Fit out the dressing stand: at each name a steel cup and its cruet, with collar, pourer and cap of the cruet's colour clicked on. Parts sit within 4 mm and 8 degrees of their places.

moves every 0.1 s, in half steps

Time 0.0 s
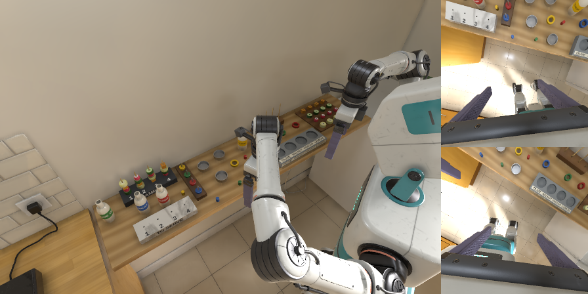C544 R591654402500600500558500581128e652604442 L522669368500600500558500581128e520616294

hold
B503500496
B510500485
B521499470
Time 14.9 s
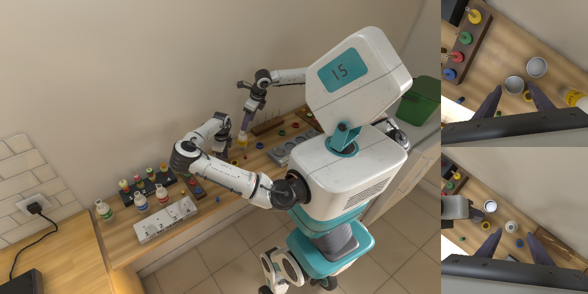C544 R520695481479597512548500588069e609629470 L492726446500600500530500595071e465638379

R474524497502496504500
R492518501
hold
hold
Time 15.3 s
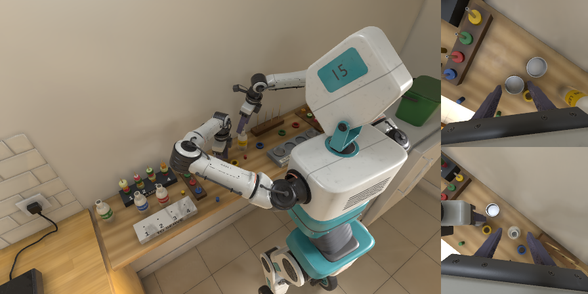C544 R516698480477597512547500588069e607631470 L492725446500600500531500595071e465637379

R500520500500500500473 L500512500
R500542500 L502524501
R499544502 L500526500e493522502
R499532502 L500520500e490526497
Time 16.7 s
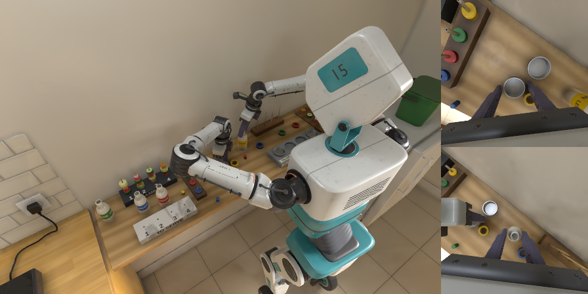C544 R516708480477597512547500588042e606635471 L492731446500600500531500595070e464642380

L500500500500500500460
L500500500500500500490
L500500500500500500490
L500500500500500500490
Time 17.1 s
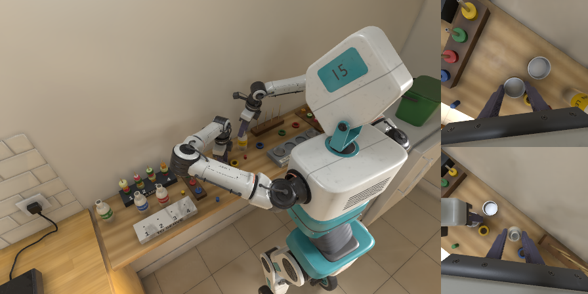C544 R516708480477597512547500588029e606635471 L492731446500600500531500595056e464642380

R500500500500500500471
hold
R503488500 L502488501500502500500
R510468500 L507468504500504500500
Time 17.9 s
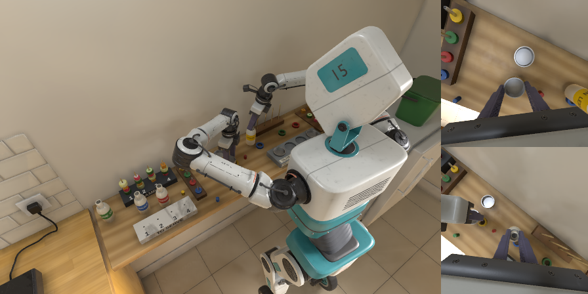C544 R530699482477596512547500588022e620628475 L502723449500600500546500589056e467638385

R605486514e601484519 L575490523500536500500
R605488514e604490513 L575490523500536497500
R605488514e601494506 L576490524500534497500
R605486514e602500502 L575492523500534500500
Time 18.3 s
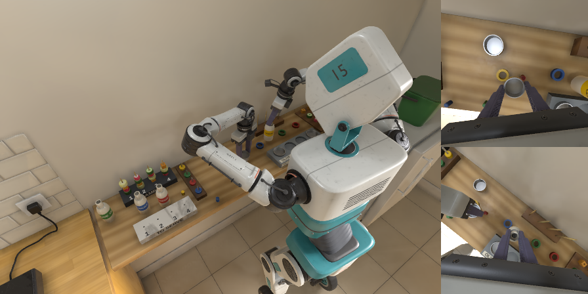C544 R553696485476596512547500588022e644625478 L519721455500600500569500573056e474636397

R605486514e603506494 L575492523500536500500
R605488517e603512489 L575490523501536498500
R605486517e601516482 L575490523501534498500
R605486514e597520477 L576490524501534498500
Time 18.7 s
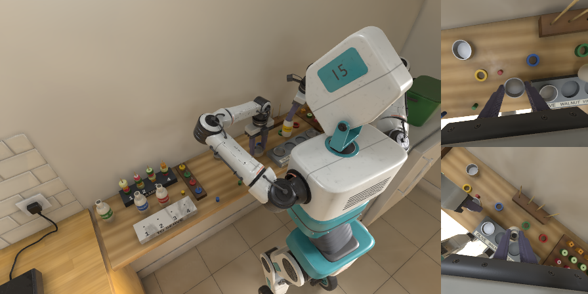C544 R576693489476596512547500588022e667628475 L536719460500600500586500551056e484635408

R605488514e595528472 L576492524500534500500
R604486516e592532467 L573492524502536501500
R599492515e581536465 L573492524503536500500
R588502513e569538466 L575492523501534498500
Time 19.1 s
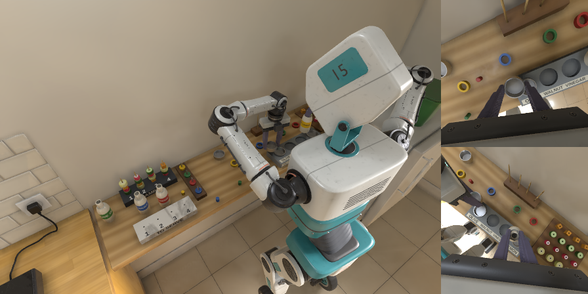C544 R599691492476596512547500588022e688635468 L553717465500600500597500526056e496635418

R564514511 L575494523500534500500
R535522505 L573494524500536500500
R514522501 L572498523501534498500
L567508522501530498500e559510526
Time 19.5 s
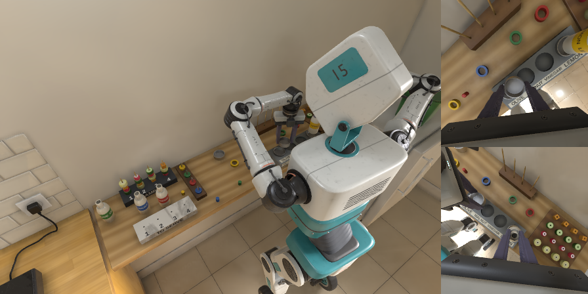C544 R608695493477597512547500588022e695641465 L569716470500600499600500499056e509638426

L551516516501524498500
L528524510500514500500
L512522505500506500500
hold
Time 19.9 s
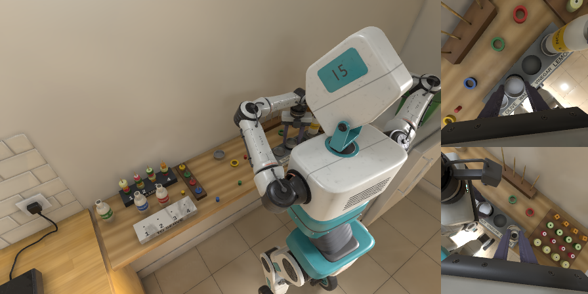C544 R608695493477597512547500588022e695641465 L577720473500600499599500486056e517641430

L500500500503500500500
hold
hold
hold
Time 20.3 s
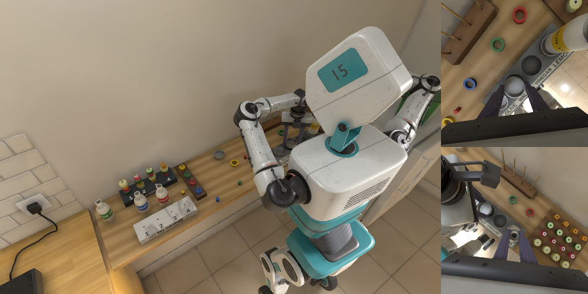C544 R608695493477597512547500588022e695641465 L577720473500600501599500486056e517640430

R500504500 L500506500
R498510499 L500510500
R498518499 L502516501
R501522498 L502522501
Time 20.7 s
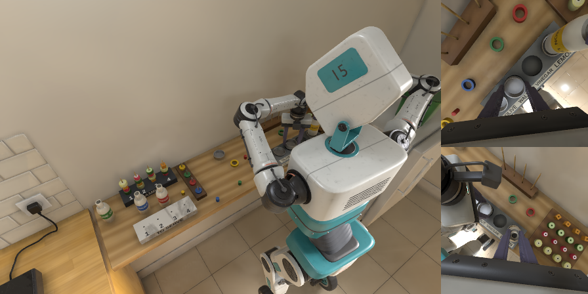C544 R608698493477597512547500588022e695642465 L577723473500600500599500486056e517642430

R501520498 L500522500
R500514500 L500518500
R500512500 L500510500
R500512500
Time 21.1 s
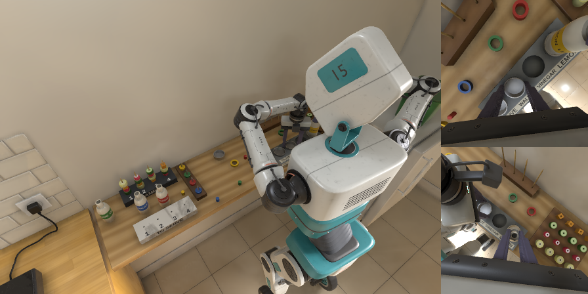C544 R608702493477597512547500588022e696644465 L577726473500600500599500486056e517644431

R500508500
hold
hold
R500502500500500500534 L500500500500500500512
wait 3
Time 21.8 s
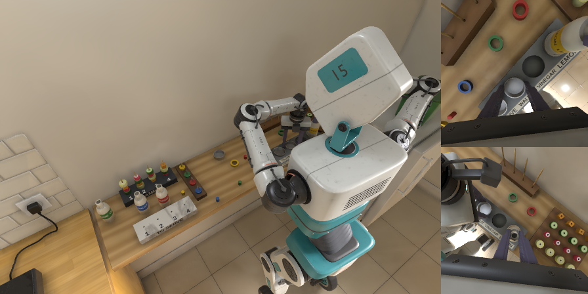C544 R608702493477597512547500588023e696644465 L577726473500600500599500486067e517644431

hold
hold
hold
hold
R496488499 L497488497
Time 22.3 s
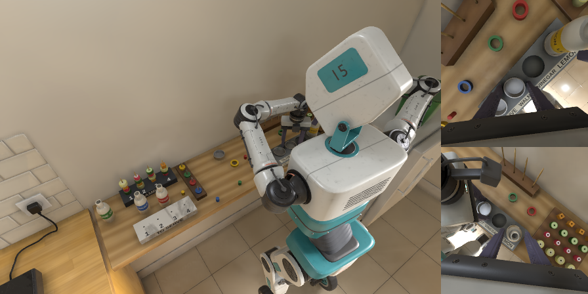C544 R608702493477597512547500588056e696644465 L577726473500600500599500486068e517644431

R490466497 L493466496500498500500
R473458488502498501500 L473456488500494500500
R448466478502494501500e463460516 L444462474502488501500
R425484472500492503500e447456524 L420472462503484503500
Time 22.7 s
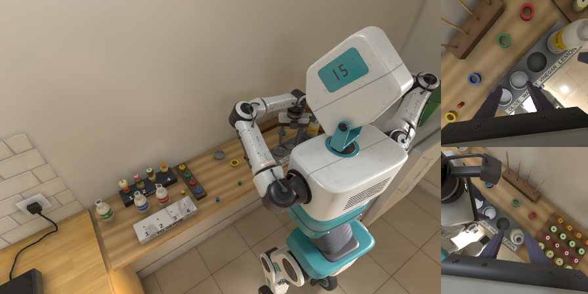C544 R602695491476596512545500589056e691638467 L571718470499600501600501491068e510638427

R412508466500492503500 L406480456503482503500
R406526464500490503500 L405486455502480501500
R404530462502490504500 L405486455502480501500e423476436
R406530464501492506500 L403486454503480503500
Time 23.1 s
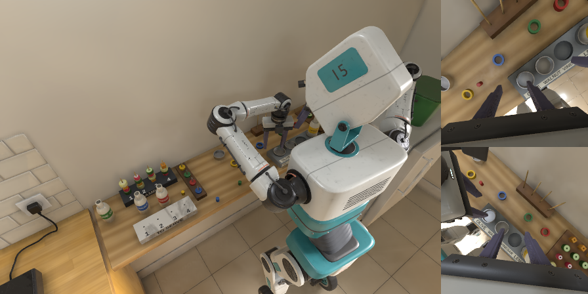C544 R581699483474596511539500592056e674632475 L550715460498600504600502506068e491633414

R406528464501490506500e413484524 L403484454503480503500
R406528464502490504500e409484519 L403486454503480503500
R406530464502490504500e405492515 L402486455502480504500
R405530461501492506500e406500510 L403486454502480504500
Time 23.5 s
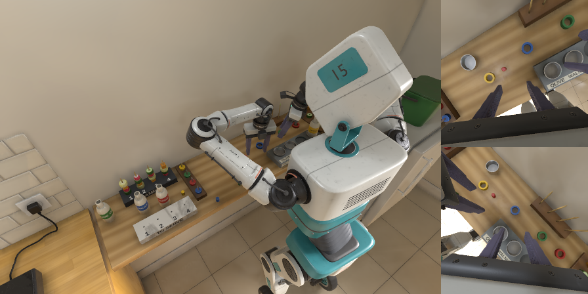C544 R560706474471595510532500595056e653629479 L528711450495600507598503522068e476631396

R406528464501492506500e407506506 L405484455503482503500
R406528464502490504500e403510501 L403484454503482503500
R406528464502490504500e403514495 L403484454503480503500
R406528464501490506500e410518490 L403486454502480504500
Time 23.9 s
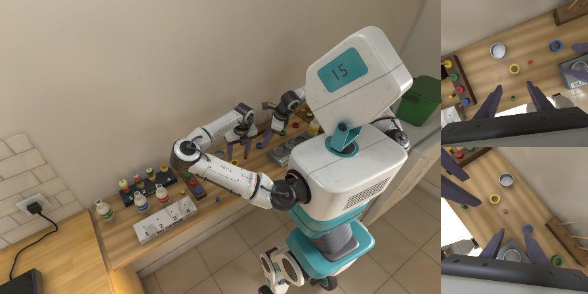C544 R539712466468594508525500597056e631631479 L506708439493599509593503536068e465635374

R407528465501490506500e412520484 L403486454502480504500
R406528464502492504500 L402486455502480504500
R406528464502492504500 L402484455503480503500
R412528466502492504500 L402484455503480503500
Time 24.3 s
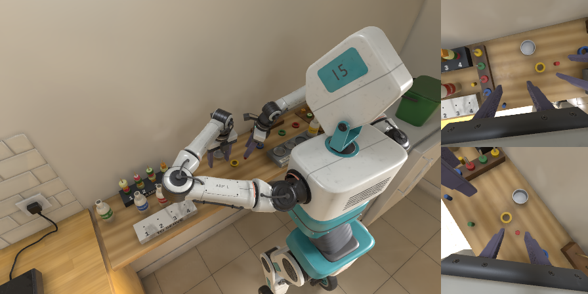C544 R518719457465594506518500598056e611637475 L485704429490599511587503550068e461643353

R423528470502492504500 L405484455502480504500
R444528480502494504500 L403484454503480505500
R469528490 L403484454505480504500
R488522498500498503500 L403484454503480503500
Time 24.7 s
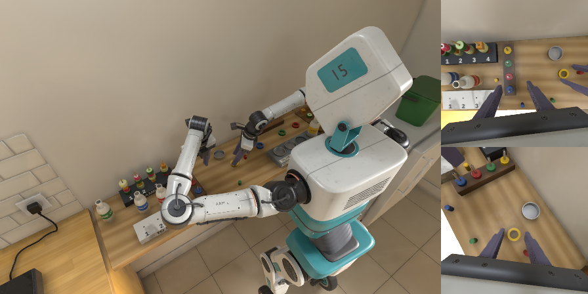C544 R505725452463593506514500599056e599643470 L463701419487598512578503563068e461653338

R497510500 L404484457502480504500
L404484457502480504500
L403486454502480504500
L400486454505480504500
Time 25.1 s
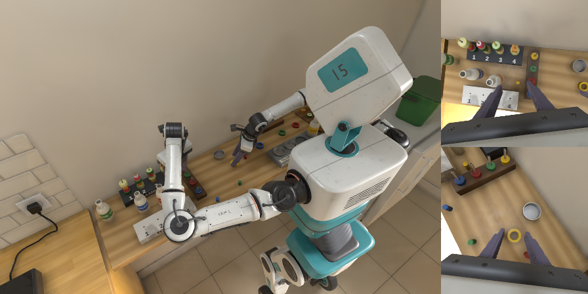C544 R505726452462593505513500599056e599644470 L441698408484598512567502574068e463659331

L402484455505480504500
L403484454503480505500
L402484455502480504500
L408490458502482504500
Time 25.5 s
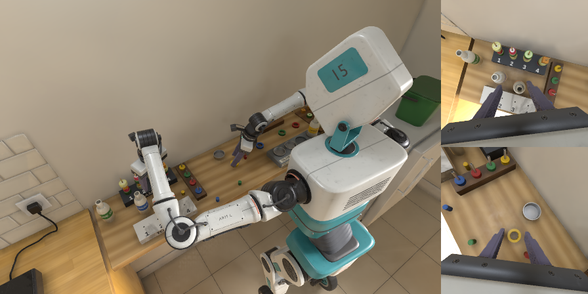C544 R505726452462592505513500599056e599644470 L420694398480597512555501583068e464661329

L418500464503484505500
L439514473502488504500
L465524486500492503500
L484520497
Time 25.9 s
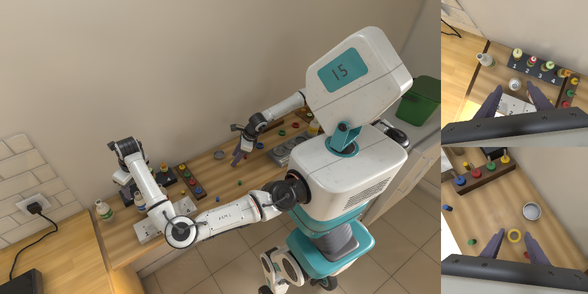C544 R505726452462592505513500599056e599644470 L406697391478597512547500588068e464661329

L497510500
L500502503502500501500
hold
L500500500
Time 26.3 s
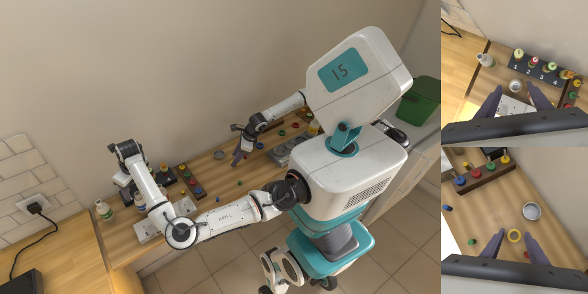C544 R505726452462593505513500599056e599644470 L406698391477597512547500588068e464661328

hold
hold
R500514500 L502520501500500500474
R500526500 L502542504
R499526502 L500544503
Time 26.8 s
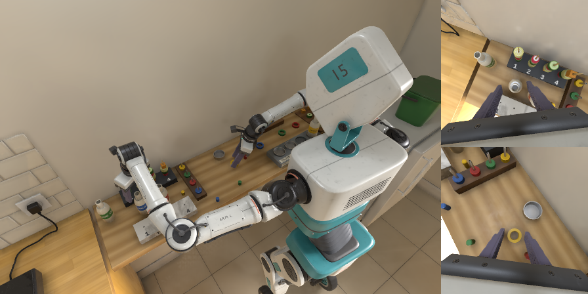C544 R505729452462593505513500599056e599645470 L406703392477597512546500589068e464662327

R499522502 L500532500
R500512500 L500518500
L500506500
hold
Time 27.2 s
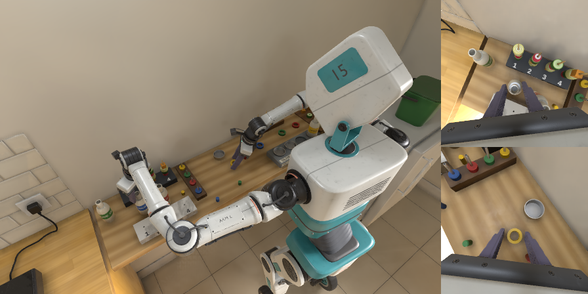C544 R504732452462593505513500599056e598647470 L406708392477597512547500589042e465663326

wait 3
R500500500500500500460 L500500500500500500460
R500500500500500500460 L500500500500500500460
R500500500500500500460 L500500500500500500460
L500500500500500500464
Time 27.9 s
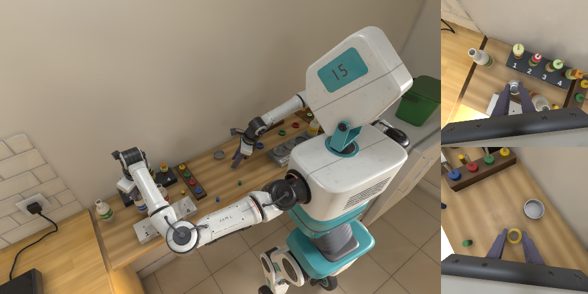C544 R504732452462593505513500599040e598647470 L406707392477597512547500588022e465663326

R500500500500500500460
hold
R504488501 L502488501
R510468503500502500500 L505466504
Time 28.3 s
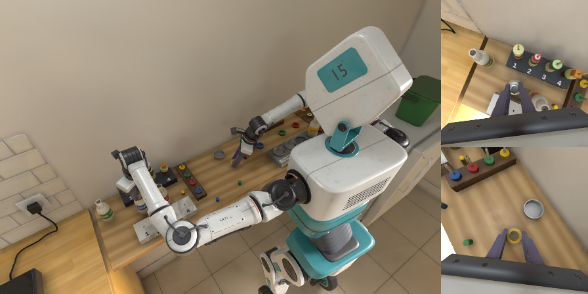C544 R505730452462592506514500599039e599646470 L406706392477597512547500589022e465663326

R531456513498504499500 L514438511500502500500
R561458524498508499500 L522416521500506500500
R583460535500510500500 L528404526500506500500
R592460537500510500500 L531402528500506500500
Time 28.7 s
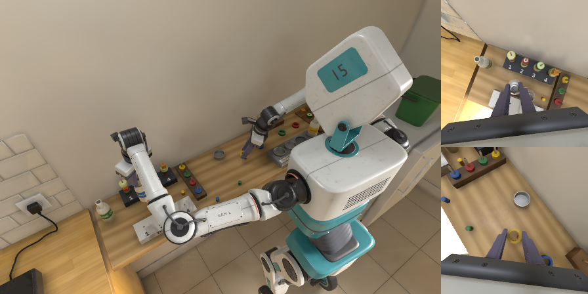C544 R519720458462592508520500598039e611639475 L411687396478597513550500587022e463658331

R593462535498510499500e589460521 L534410528500506500500
R593464535500512497500 L539422532500508500500
R593464538500512497500 L549446541500510500500
R593464538500512497500 L566476555499514502500e500476516
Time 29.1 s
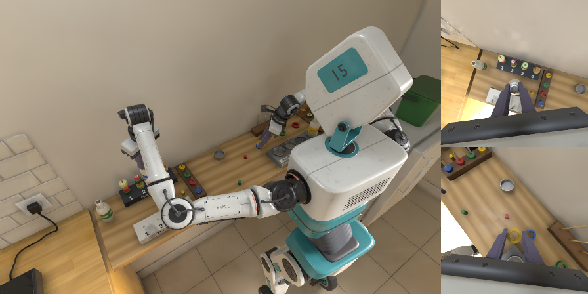C544 R540712467463592511528500596039e632631479 L421672405479597514556500583022e461651339

R594464536498510499500 L580498563500516500500
R594464536498510499500 L584506564501516498500
R593462538501512498500 L587512564501516498500
R593464538501512498500e599494481 L588512563500516500500
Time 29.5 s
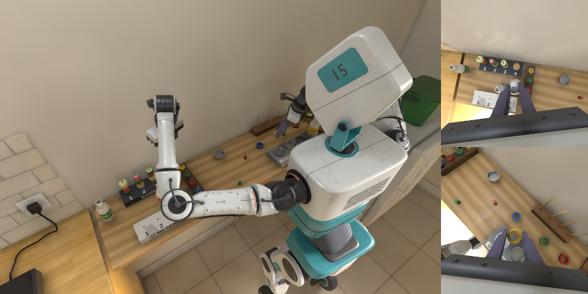C544 R561703475464592514536500593039e655629479 L440674419480597517566501575022e461648343

R593464538500512497500e597500477 L588512560500518500500
R594464536500512497500e597510474 L589512558501518498500
R594464536498510499500e594518468 L589512555501516498500
R593462538498510499500 L590510554501516498500
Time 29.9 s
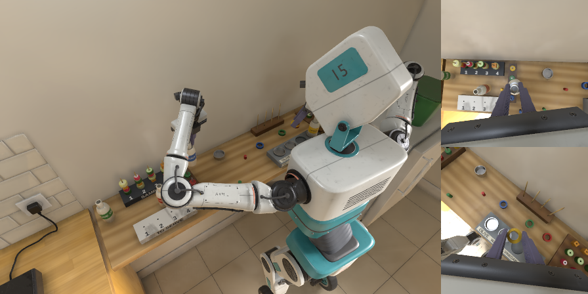C544 R582695483465592516544501590039e677631473 L460677432482596519575501566022e461644350

R593462538500512497500 L593510554501518498500
R593464538501512498500 L592512552498518499500
R589474537501512498500 L593510551498516499500e509472555
R580490532500510497500 L595510548501516498500e514470556
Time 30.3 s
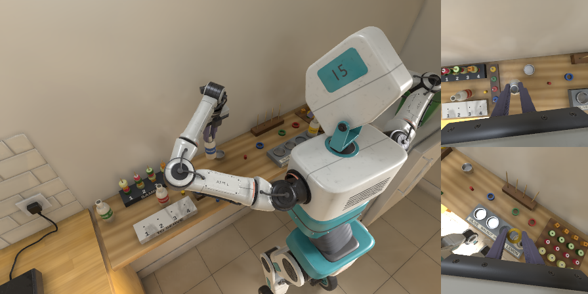C544 R601689491467592520552500586039e695640464 L481679443485597521583501556022e462639363

R558506524500508497500 L595510545501518498500e515474557
R533520514 L594512544500518500500
R513522506 L595510542500516500500
R505512504 L598510542501516498500
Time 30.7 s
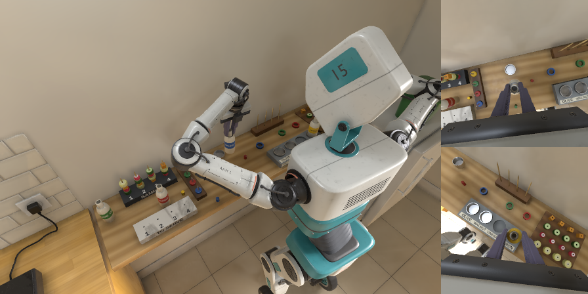C544 R608692493469593520554500584039e700645461 L503682453488597522589501545022e466633377

L597510539501518498500e532480565
L599510537501518498500e537478565
L600510536501516498500e542482566
L600512533500516500500e546486567
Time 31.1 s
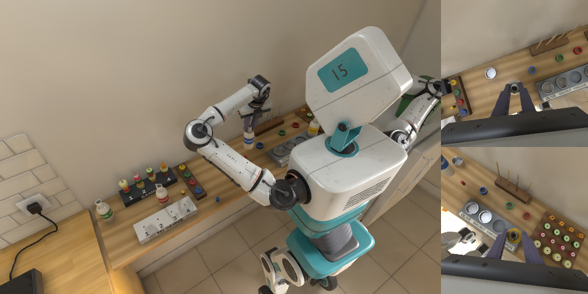C544 R608692494469593520554500584039e700645461 L525685461491597524594500533022e475629392

L601510532500518500500e550488565
L602510530501518498500e556488561
L602510527501516498500
L600510526501516498500
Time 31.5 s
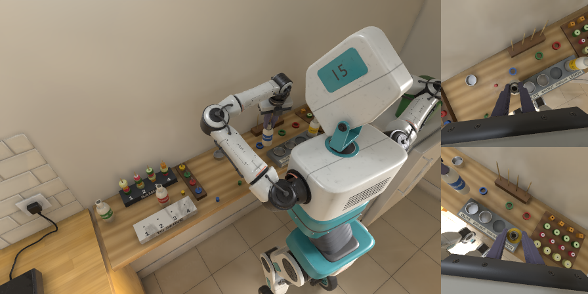C544 R608692494469593520554500584039e700645461 L548687468495597525598500520022e488626407

L602510524501518498500
L603512523500518500500
L597512521500516500500
L585516516501512498500
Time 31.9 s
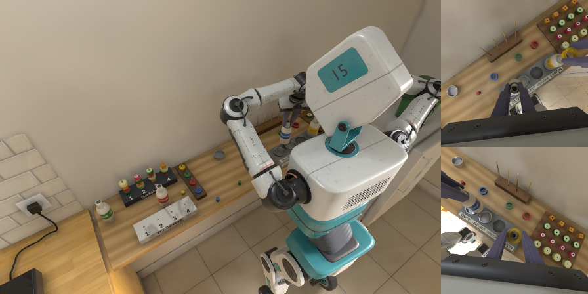C544 R608692494469593520554500584039e700645461 L570690473498597525600501507022e504627419

L564520511501510498500
L535526505e524504512
L512522502
L503508500
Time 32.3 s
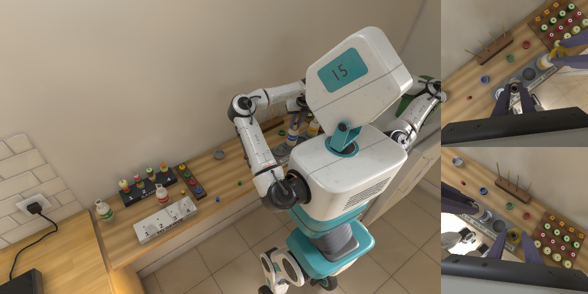C544 R608692494469593520554500584039e700645461 L577695474499597525600500504022e511628423

hold
hold
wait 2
R500504500 L500504500
R500510500 L500510500
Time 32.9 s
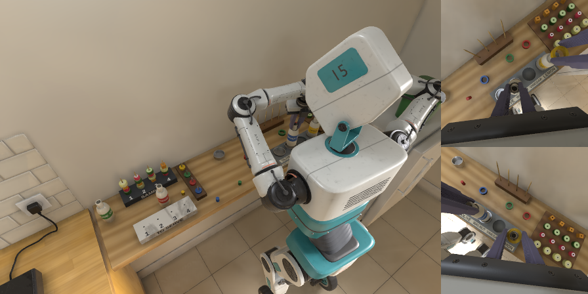C544 R608693494469593520554500584039e700645461 L577696474499597525600500504022e511628423

R500518500 L501518498
R500524500 L500522500
R502532501 L500520500
R501536498 L498514499
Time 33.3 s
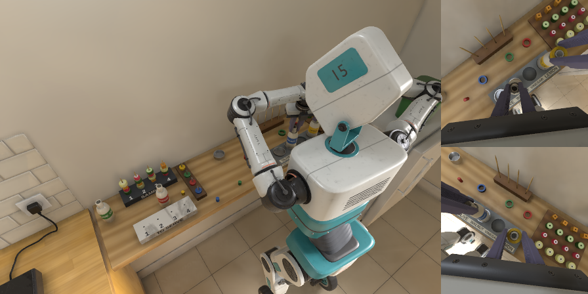C544 R608699494469593520554500584039e701647461 L577700474499597525600500504022e511630424

R501528498e505506497 L500512500
R500518500e501500498 L500512500
Re500500500
hold
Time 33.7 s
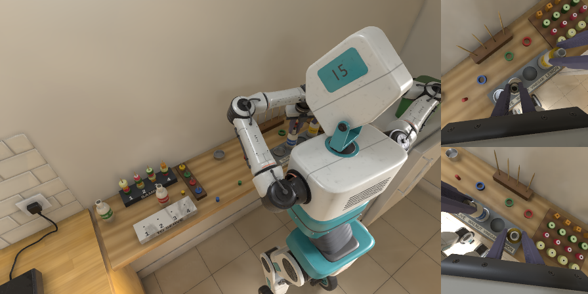C544 R608702494469593520554500584039e701648460 L577702474499597525600500504022e510631424

R500502500 L500500500
hold
R500502500500500500517 L500500500500500500520
hold
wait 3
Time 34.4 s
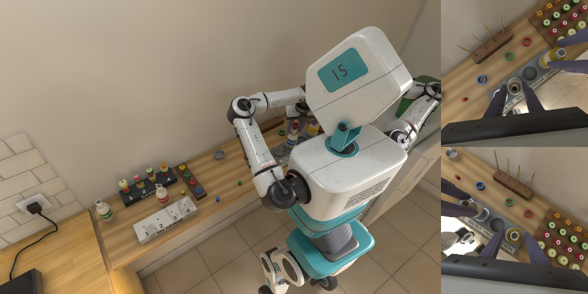C544 R608702494469593520554500584056e702648460 L577702474499597525600500504042e510631424

hold
L500496500
L497478500
R500496500 L490458497
R494478498 L464456484502494501500
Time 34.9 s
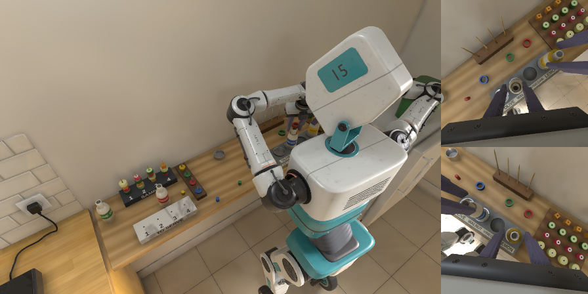C544 R608702494469593520554500584056e702648460 L576697474499597525600500504042e510629423

R484460497498504499500 L436466471502488501500
R460460492494508495500 L414482463502484501500
R434472489491512492500e426432543 L404496459500480500500
R418500487490514490500e404432548 L399502458500480500500
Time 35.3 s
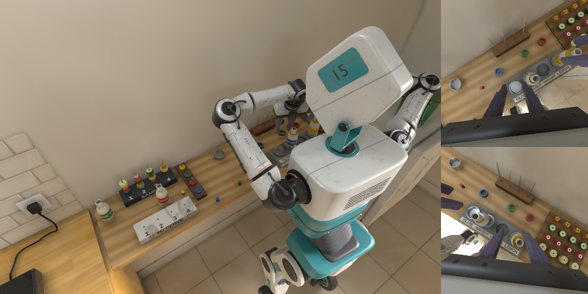C544 R599694492473594518559501581056e691638467 L559692466495596527599500516042e495626413

R409524484490516490500e390446549 L398502457500482503500
R406536485489518491500e383460544 L401500457500482503500
R407538483489518491500 L401500457499480502500
R410544483489516491500 L401500457499480502500e442510426
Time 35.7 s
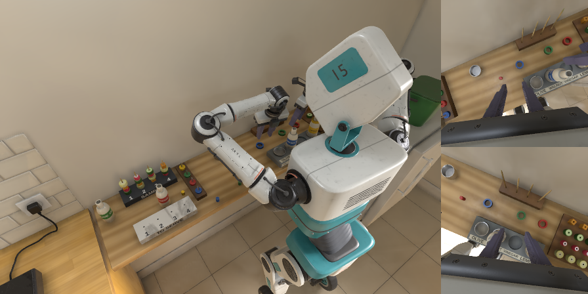C544 R579701489483598513569502572056e665628476 L536693456491596526595501530042e479628398

R412550484491514492500 L401500457500480503500e447510420
R415552484491514492500 L401500457500480503500e451518418
R415554484492516491500 L401500457500480503500e457526420
R413554486492516491500 L401500457500482503500e462528417
